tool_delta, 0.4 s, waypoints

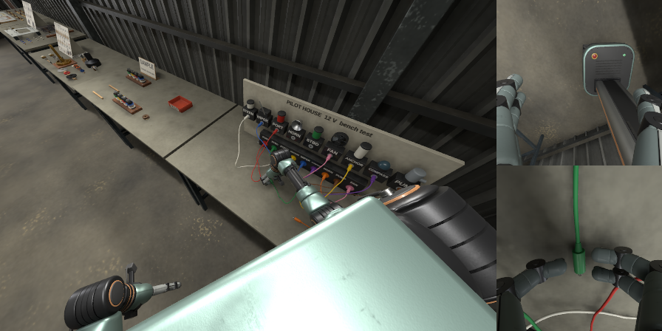R 128 785 477, -5 99 11, -93 0 -38, 26, tips 0 -22 130, 12 21 131, -12 21 130. L -302 667 -20, 1 100 0, 93 -1 36, 126, tips 0 75 145, 12 -74 147, -12 -74 147. Base. Head -26 53. Camera 798, 0 80 60, 100 0 0

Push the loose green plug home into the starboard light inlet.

R502500512500500500501t500500500i500500500m500500500 L499499500 B500500500
